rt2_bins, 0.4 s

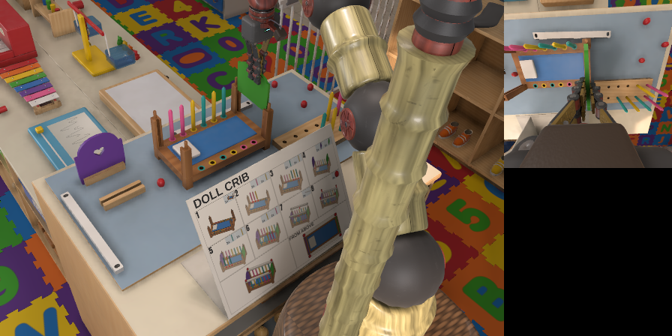R 762 -228 242, 1 -1 -100, 9 -100 1, 6. Base. Camera -199 460 1037, 58 -42 -70, -54 -84 5

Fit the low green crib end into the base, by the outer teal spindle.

0 129 127 89 128 128 128 255 128 128 128
